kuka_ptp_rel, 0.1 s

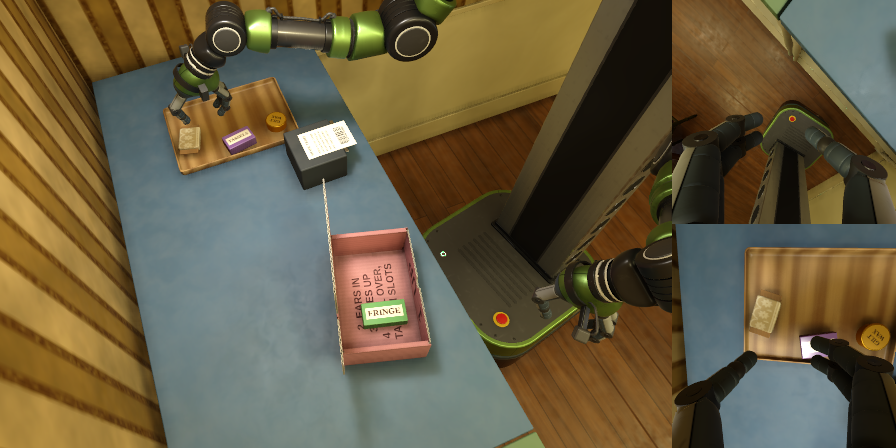R joints 25 26 78 6 -59 154, 654 -501 131, 5 -23 -97, -100 6 -7, 58, tips 0 -39 146, 12 37 147, -12 37 147. L joints 22 -14 129 37 -107 110, 360 277 134, -4 8 -100, 46 -88 -8, 46, tips 0 32 145, 12 -31 147, -12 -31 147. Torso joints 639. Base. Camera 814 317 921, -26 -45 -86, -83 55 -3

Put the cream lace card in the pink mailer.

R: PTP_REL {A1 0.47, A2 2.64, A3 -6.31, A4 -2.05, A5 4.24, A6 2.55}
R: GRIP(58.7)
